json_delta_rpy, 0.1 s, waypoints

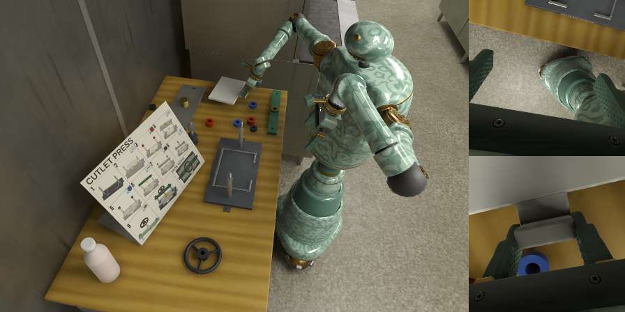R 320 -462 1007, 27 -20 -94, -59 -81 0, 53. L 337 207 1338, 31 -14 -94, -43 -90 0, 110. Base. Camera 794 820 2051, -21 -62 -76, -96 28 3

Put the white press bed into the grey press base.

{"right": {"position": {"x": 3.8, "y": 14.3, "z": 13.8}, "rotation": {"roll": -0.1, "pitch": 0.0, "yaw": 0.0}, "grip": 0.39}, "left": {"position": {"x": 0.2, "y": -0.1, "z": 0.3}}, "base": {"forward": 0.0, "left": -0.1, "turn_left": 0.0}}
